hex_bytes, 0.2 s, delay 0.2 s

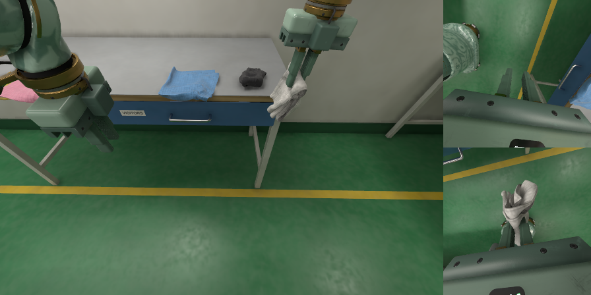R 161 196 372, -8 100 -1, 100 8 3, 11. L -218 249 242, 0 100 9, 0 -9 100, 21. Base. Head 0 48. Camera 515, 0 74 67, 100 0 0

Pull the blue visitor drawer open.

800800800800800800F2C800800800800800800CFC800800800800800
